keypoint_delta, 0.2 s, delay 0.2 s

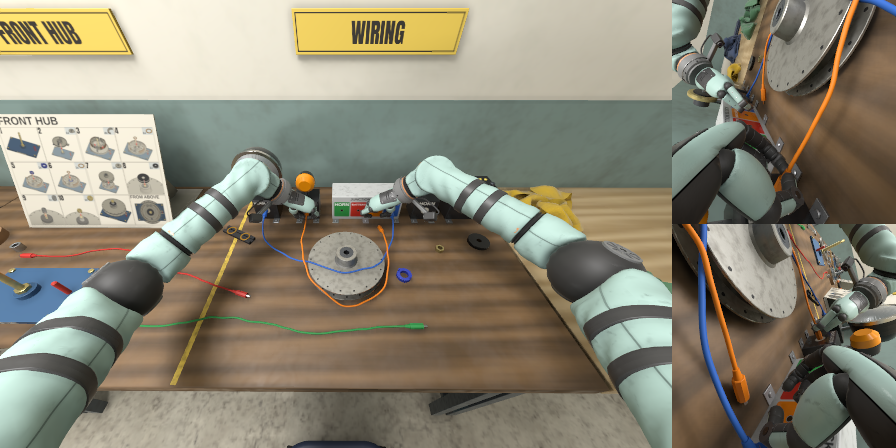R 113 434 473, -2 93 38, -100 0 -5, 11, tips 14 23 90, 14 56 91, 5 37 63. L -83 437 471, 1 93 37, -100 0 4, 0, tips 16 -32 90, 16 -44 92, 6 -37 53. Base. Head 0 31. Camera 466, 0 70 71, 100 0 0

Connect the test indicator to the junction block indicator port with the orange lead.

R499501493496500500505500500t500500500i500500500m500500500 L499500502500499500500499500t502483490i504517488m500500500 B500500500 E499500
